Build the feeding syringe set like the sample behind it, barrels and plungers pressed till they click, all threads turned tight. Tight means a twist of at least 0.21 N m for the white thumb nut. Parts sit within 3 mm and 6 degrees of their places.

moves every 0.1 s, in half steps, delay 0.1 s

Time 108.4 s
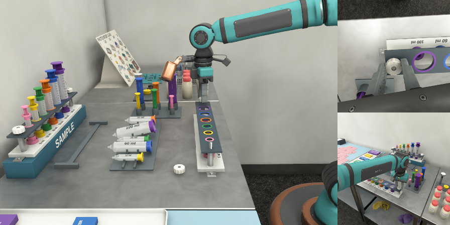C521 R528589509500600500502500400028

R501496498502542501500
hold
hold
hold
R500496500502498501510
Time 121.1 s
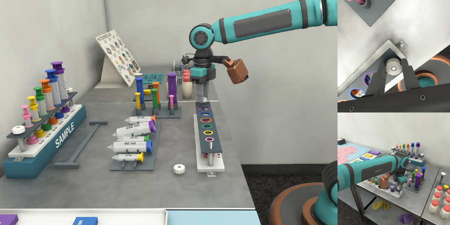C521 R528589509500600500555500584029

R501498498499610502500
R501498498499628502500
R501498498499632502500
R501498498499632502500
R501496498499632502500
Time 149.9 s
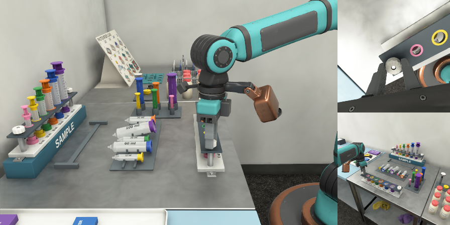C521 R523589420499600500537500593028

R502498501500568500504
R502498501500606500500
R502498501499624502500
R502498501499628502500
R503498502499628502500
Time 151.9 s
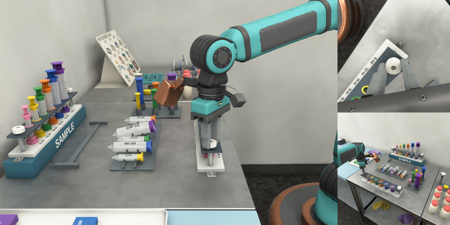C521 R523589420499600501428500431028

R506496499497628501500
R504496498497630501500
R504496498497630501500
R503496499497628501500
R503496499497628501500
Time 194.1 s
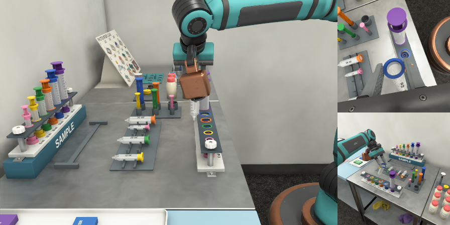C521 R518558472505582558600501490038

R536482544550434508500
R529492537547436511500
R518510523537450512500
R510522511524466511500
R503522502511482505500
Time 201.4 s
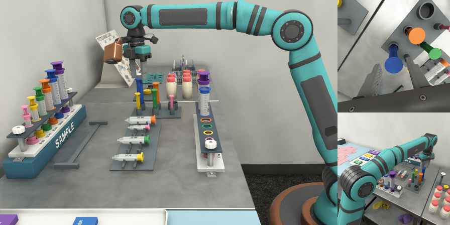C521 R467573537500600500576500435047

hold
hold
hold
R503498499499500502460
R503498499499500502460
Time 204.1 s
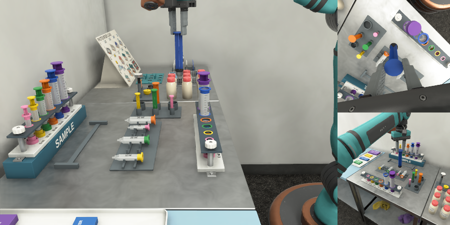C521 R509526497500600500576500435032

R595502411
R574532431
R546554458
R523558479
R509542494
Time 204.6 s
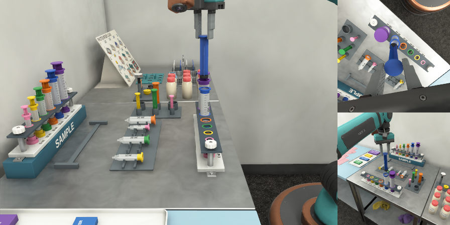C521 R526530481500600500576500435032

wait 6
R502498501
hold
hold
hold
R503510499502498501500
R503522499
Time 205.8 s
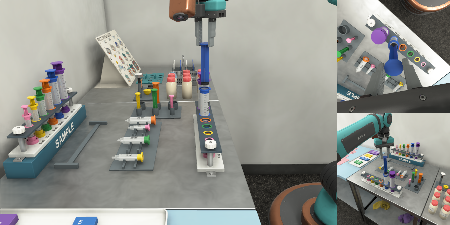C521 R526534481500600500576500435032

R504530498
R503528499
R503532499
R503538499
R503556499
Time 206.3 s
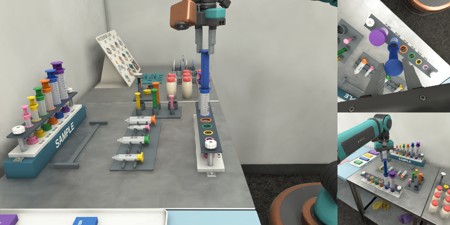C521 R526541481500600500576501435032

R503570499
R503580499
R503580499
R503570499
R503556499
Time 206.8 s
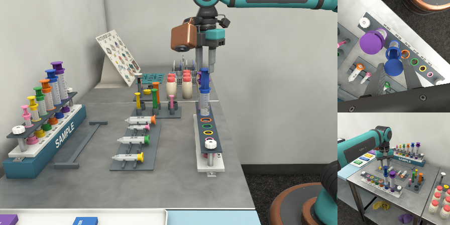C521 R526556481500600500576501435032

R502544501
R502536501
R503522499
R501516498
R500508500
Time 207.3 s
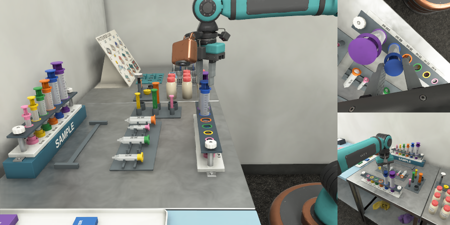C521 R526565481499600500576501435032

R500498500
R502496501
hold
hold
hold
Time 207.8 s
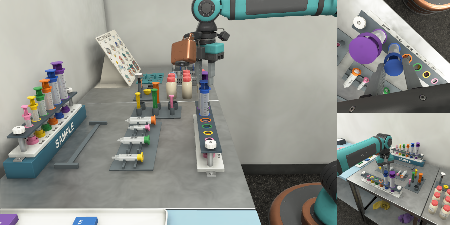C521 R526565481500600500576500435032

hold
R503496499500500500511
hold
hold
hold
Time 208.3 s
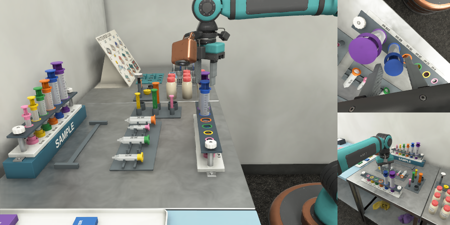C521 R526565481500600500576500435043

hold
hold
R500476500499502502500
R494456501498506503500
R474446507496520510500
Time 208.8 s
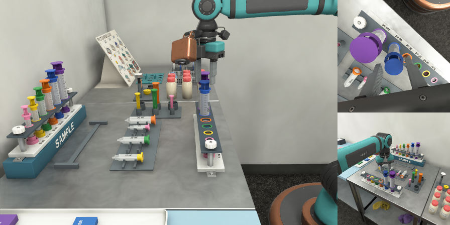C521 R526563481499600500576501435043

R448454514494536517500
R413482525493552526500
R386508534493562533500
R371538539496566536500
R369556542499566535500
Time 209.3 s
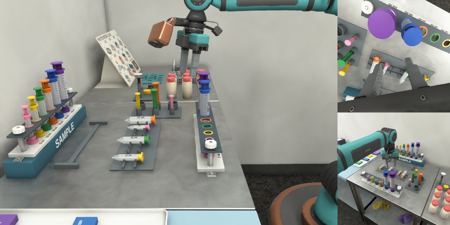C521 R509558485482598498549507413043

R379576542504564535500
R393590538506558532500
R420602530507546526500
R444606521506534520500
R470594510506522513500
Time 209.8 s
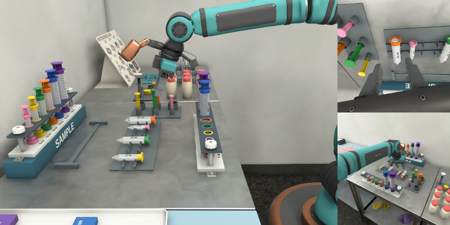C521 R485577494463592513504515401043

R488572504504512509500
R498540499502506504500
R503516499
hold
R503498499
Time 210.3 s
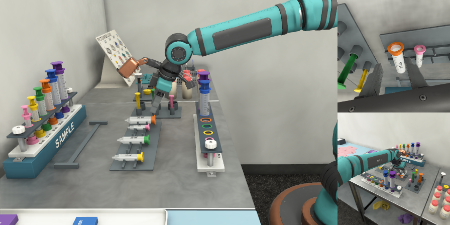C521 R482589495460590518495517402043

hold
R503500499
R503518499
R503538499
R503548499
R503546499
R503538499
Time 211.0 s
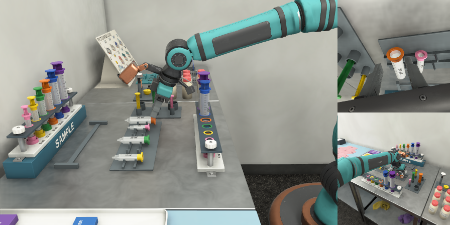C521 R482595495460590518495517402043

R503534499
R503522499
hold
hold
hold
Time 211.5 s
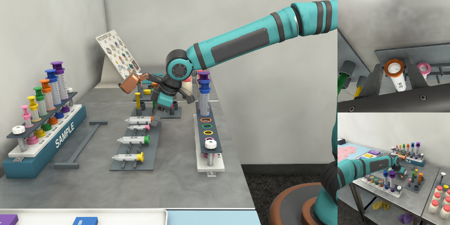C521 R482602495460590518495517402043

R503496499502500501460
R501496498502500501460
R502498497500500500460
R501498498500500500490
R503498499500500500490
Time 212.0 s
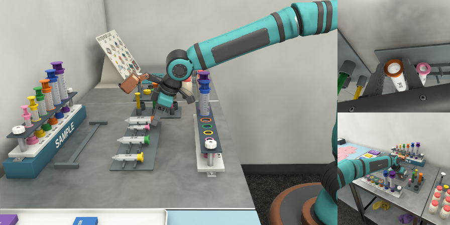C521 R482602494460590518495518402035

R503498499500500500490
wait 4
R503472499
R503448499
R503424499499498497500
R503414499500494496500
R504396498500490493500
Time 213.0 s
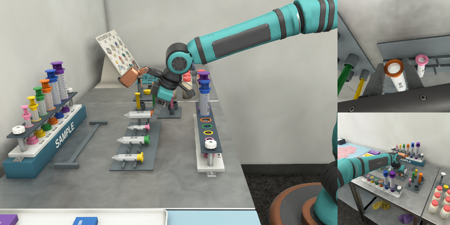C521 R482595495460590518495518402035

R505378496499484490500
R511360493499476483500
R515354491500468474500
R528364482503456462500
R541384476507446455500
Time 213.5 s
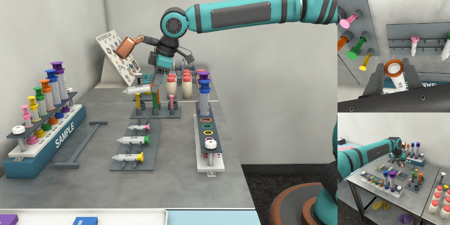C521 R483568494468594513512517402035

R556418467513438449500
R569448463519434448500
R576476458523434448500
R580490456528434452500
R583502455535434456500
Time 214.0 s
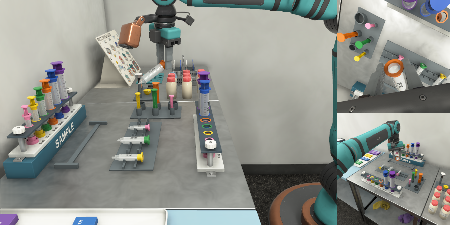C521 R495550487498599516560514421035

R584508456539434461500
R582512457546434465500
R577514457547434471500
R571514460551434476500
R564514462551434483500
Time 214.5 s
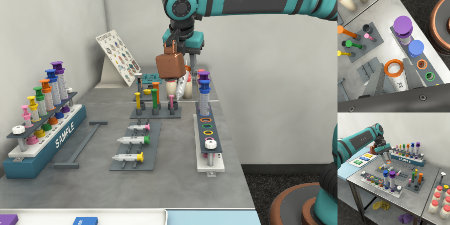C521 R513552478510586549594509466035

R554516468552434488500
R544516471553434495500
R528520478554434501500
R516522482551436506500
R506528490541448507500
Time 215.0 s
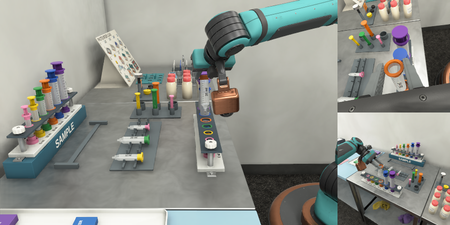C521 R524556471482558579598503520035

R502530494526464507500
R498524499512482503500
R500510500503492502500
hold
hold
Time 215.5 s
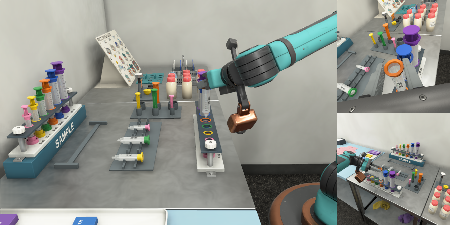C521 R525562469458540581589500546035

R502498501
hold
hold
hold
R501498503
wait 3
R503516499
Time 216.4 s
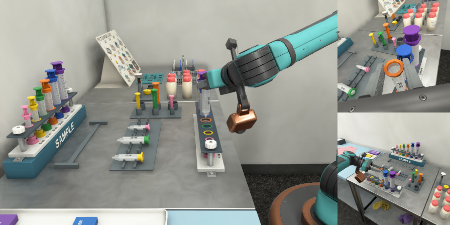C521 R524562469458540581589500546035

R503532499498502499500
R503548499
R502550501
R502544501
R502536501
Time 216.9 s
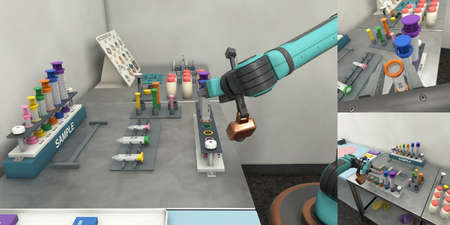C521 R524569469459541581589500545035

R502530501
R502528501
R502526501499500497500
R502516501
R501510503
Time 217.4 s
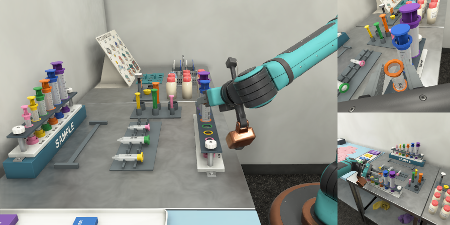C521 R525574469458539582589501545035

R500502504
R501500503
hold
hold
R502498501498500499510
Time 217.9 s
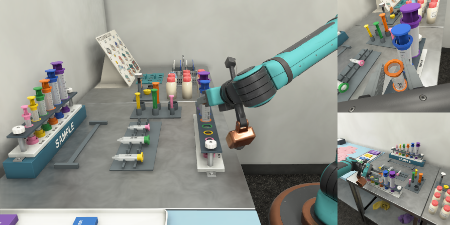C521 R524574469459540582589500545035

R501498503498500499509
hold
R502498501
hold
hold
hold
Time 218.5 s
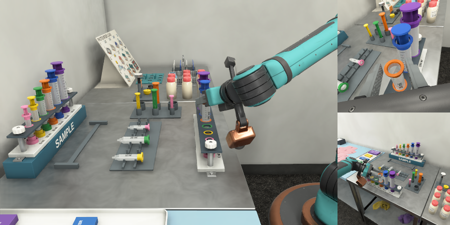C521 R524575469459541581589500545044

R502474501
R502448504498502499500
R498420515490510496500
R491410530481522493500
R474410559469534490500
R460420586461544487500
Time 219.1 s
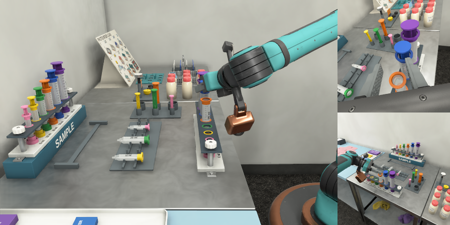C521 R524563471465546581592500540044

R445444609453550489500
R437468618450554492500
R432492625447556497500
R431508624447556502500
R429522623448556507500
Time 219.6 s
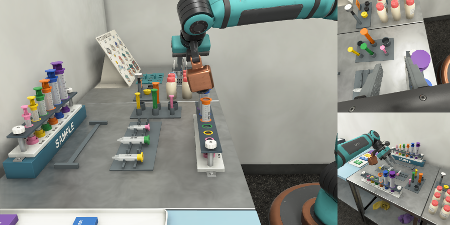C521 R511552494498576565600500503044

R427530622449554510500
R427536619451554514500
R424540615452554519500
R428542606456552522500
R436542594461546525500
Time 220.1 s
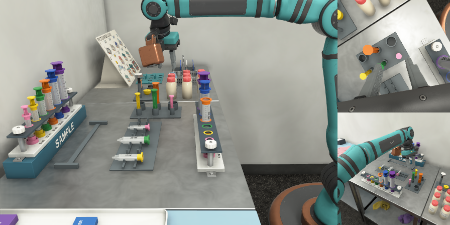C521 R496558519512595530593500464044

R452538569469538523500
R470532543478530519500
R487518518488518511500
hold
hold
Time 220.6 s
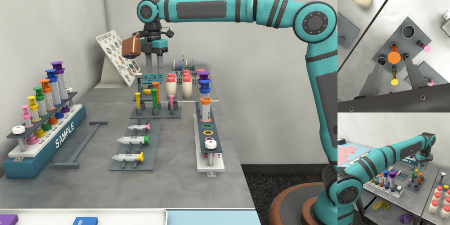C521 R483568536501600500576500435044

hold
hold
hold
R505498496
hold
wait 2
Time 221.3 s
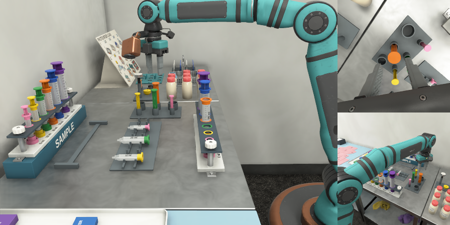C521 R483568536500600500576500435044

R502514497499500502500
R503532495
R503542495
R502540497
R501536498
R503530499
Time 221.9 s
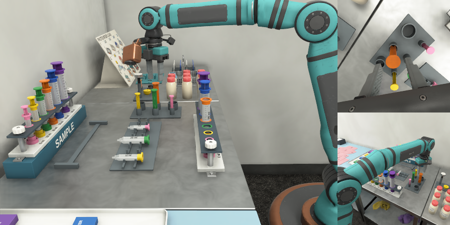C521 R483575535500600500576500435044

R503518499
R503506499
hold
hold
hold
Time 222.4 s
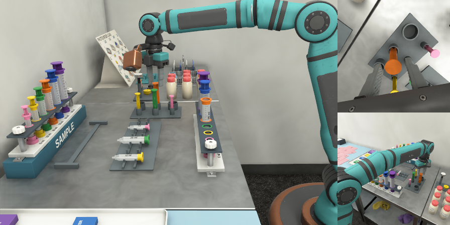C521 R483579535500600500576500435044

R503496499500500500460
R503496499500500500460
R503498499500500500460
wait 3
R501474498
R502448497
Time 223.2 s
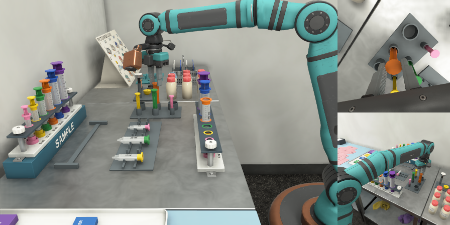C521 R483579535500600500576500435028

R505422496
R509412489
R522398469
R535390444
R554390416
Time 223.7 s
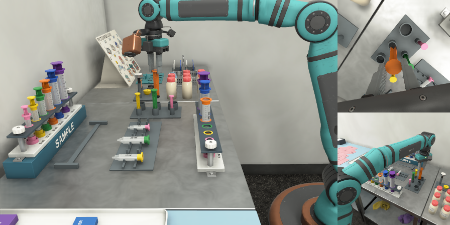C521 R484564533500600500576500435028

R564402399
R572416387
R574426379
R577434376
R578438374
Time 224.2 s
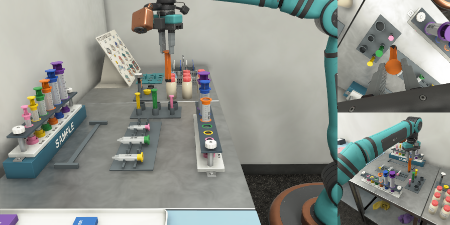C521 R496545514499600500576501435028

R580442373
R581448372
R581464372
R577484376
R564522396
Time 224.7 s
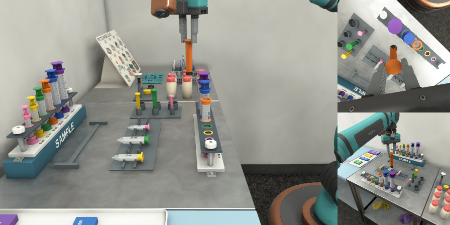C521 R516531483499600501576501435028

R548554424
R528570456
R513566480
R504542493
hold
